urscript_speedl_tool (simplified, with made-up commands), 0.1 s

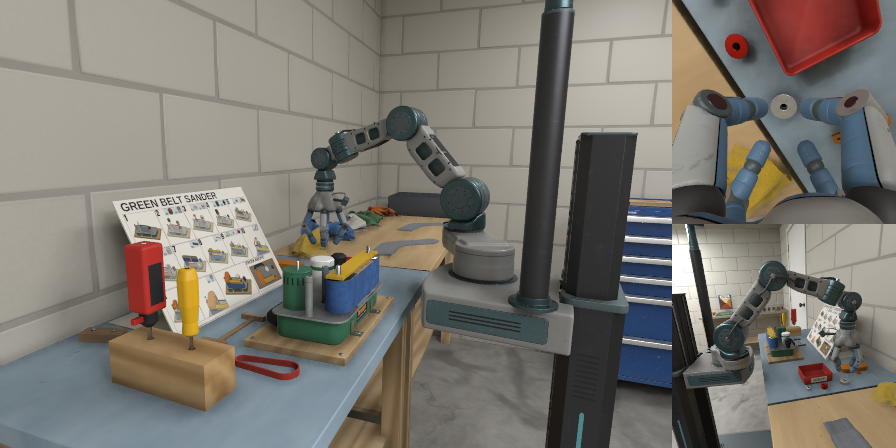R -34 287 1401, 0 100 0, -100 0 5, 53, tips 0 -36 158, 36 0 157, 0 36 158, -36 0 158. Base. Camera 370, 0 17 99, 100 -1 0

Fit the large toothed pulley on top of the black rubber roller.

speedl(in_tool([0.001, 0.001, 0.115, 0.00, 0.00, 0.00]), a=5)
rq_move(172)
set_thumb([0.000, 0.000, 0.000])
set_index([0.000, 0.000, 0.000])
set_middle([0.000, 0.000, 0.000])
set_ring([0.000, 0.000, 0.000])
set_base([0.000, 0.000, 0.00])
